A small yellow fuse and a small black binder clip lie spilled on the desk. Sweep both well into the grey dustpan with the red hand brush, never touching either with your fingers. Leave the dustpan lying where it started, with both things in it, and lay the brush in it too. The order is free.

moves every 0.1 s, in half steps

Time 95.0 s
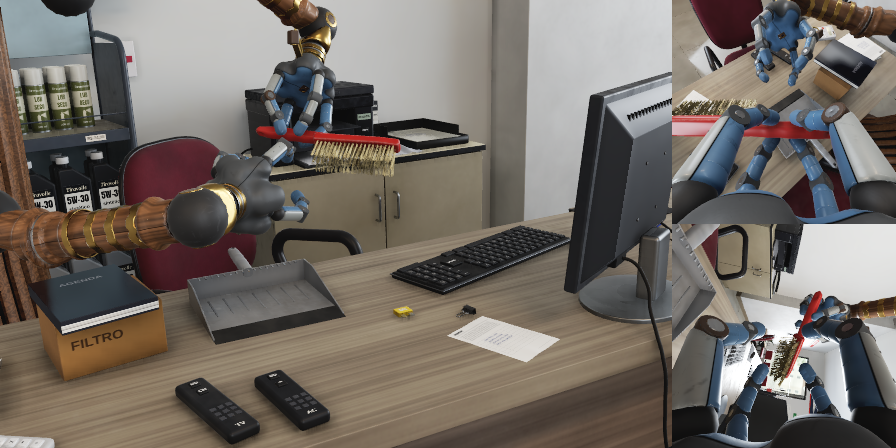C516 R466565549527510596554416493076t500451678i546500678m500547678r452500678e352569525 L478551587482570431420449470030t500525677i523501677m498476677r475499677e414449587

R442516516447498492500t500503501i497500501m500497501r503500501 L563536487532498487500t499485492i480494488m512523486e488540480
R440514528445496493500t500504500i496500500m500496500r506500500 L566542483532498487500t499486493m513523486e488546480
R441514540445496493500t500505500i495500500m500496500r504500500 L567550478532500487500t499485492r519508490e493556483
R441518553447498492500t500505500i495500500m500495500r504500500 L567558478534500487500e497568486
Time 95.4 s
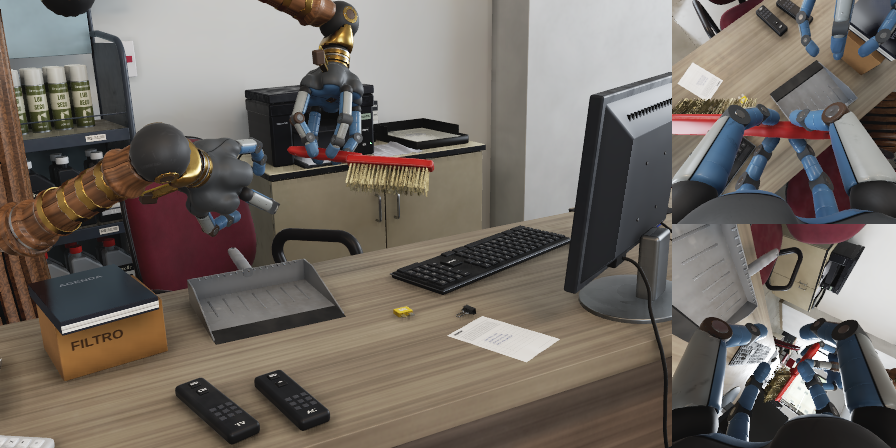C516 R455569553528542587550417524070t500455679i543500679m500544679r455500678e343575529 L490559584486584448417462460030t500525677i523501678m498476677r476499676e412458583

R442520569447498492500t500504500i495500500m500495500r504500500 L566564474534498485500e498574488
R442518579447496492500t500505500i495500500m500495500 L562570471532498485500e501578494
R446518588450496494500t500505500i495500500m500495500r504500500 L555572471532498485500t499485492i479493488m513523486r519509490e504580499
R452520597452498493500i495500500m500495500r506500500 L551574469530498486500e507586505
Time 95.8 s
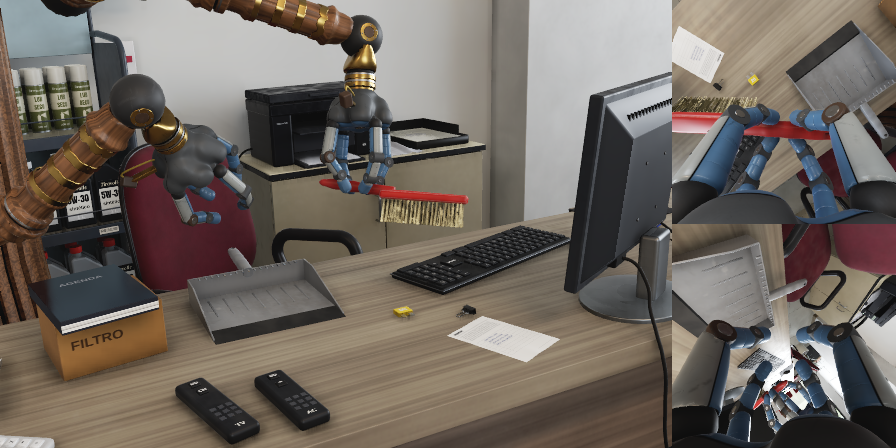C516 R442575569531573561545433559057t500462679i537500679m500538679r460500678e334581541 L507577577494596474414481452029t500525677i523501678m499476677r476499676e413474582

R456524605452498493500t500505500i495500500m500495500r504500500 L543574471528500486500t499485492i479492487e508584511
R459524608454498495500t500505500i495500500m500495500r506500500 L536574474526500489500t499485492r518510490e514580520
R465524609456498495500t500505500i495500500m500495500 L530570476522500489500t499485492i478491487e513574526
R469526608458500494500t500505500i495500500m500495500r506500500 L522566479518500490500t499485492e516570529
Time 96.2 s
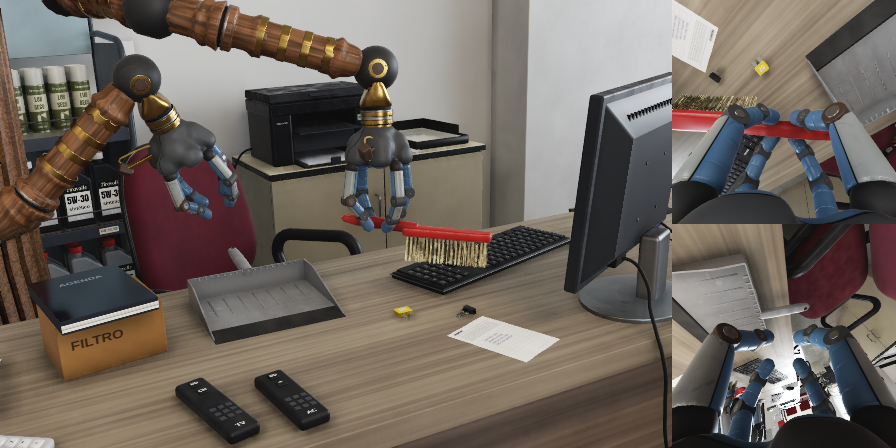C516 R434581591533589532542455579045t500468679i531500679m500532679r466500679e330583552 L515593572500600495413497450029t500525677i524502678m500476677r476499676e416491586

R474528603462500493500t500505500i495500500m500495500 L515560483511498492500t499485492e520556531
R479528598464498493500t500505500i495500500m500495500r506500500 L510552488t499485493i478490487r518511491e523542532
R484530591466498495500t500505500i495500500m500495500 L505528493t499485493
R488534582470500494500t500505500i494500500m500495500r504500500 L500506500t499485492
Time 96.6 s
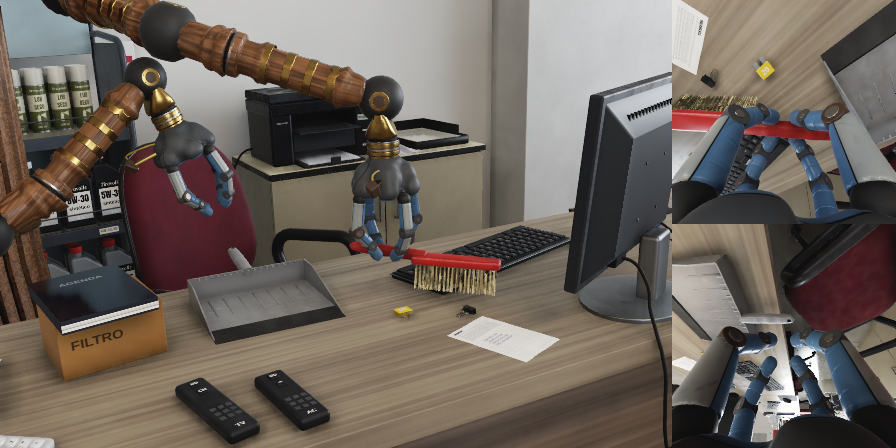C516 R430588612537593506541478589033t500474679i525500679m500527679r472500679e335582557 L518604568502600500414502449029t500525677i524501678m500476677r476499677e420500592

R490536571474500495500t500505500m500495500r505500500e549488509 Lt499485491r518512490
R494536560477498496500t500505500i494500500m500495500 Lt499485491
R497536547479498496500t500505500m500494500r505500500 L498498500t499485492i478489486m512523486
R500538539483500497500t500505500i496500500m500494500r505500500 L498498500499500496500t499486492
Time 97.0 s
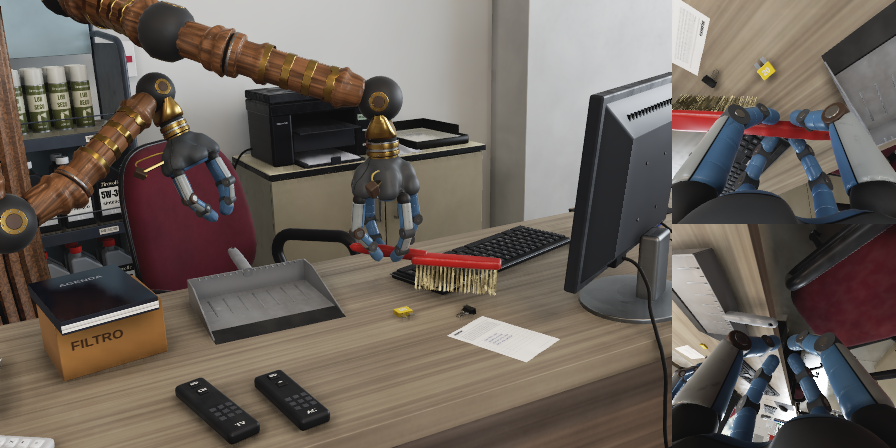C516 R429596625539591489540494592021t500480679i519500679m500521679r476500679e345579560 L518604568503600500414502449029t500525677i524501678m500476677r476499677e419500592

R500540531485500497500r505500500 Lt499486492r517513490
R500538520487498496500r505500500 Lt499486492
R500538512489498498500t500504498i494500497m500494497r505500497 Lt499485492i477488486
R503538505492500500500t500500501i499500500m500500499r502500500 Lt499485492m513523485
